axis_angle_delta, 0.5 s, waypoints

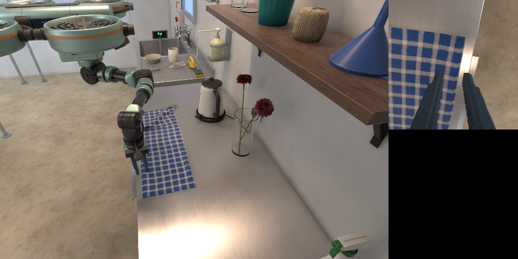R 237 -485 118, 3 1 -100, -100 -6 -3, 26. Camera 310 -1120 784, 17 77 -61, 98 -22 -1

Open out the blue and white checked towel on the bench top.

position: -0.9 -1.8 -0.1; rotation: -0.19 -0.06 -0.98 3.5
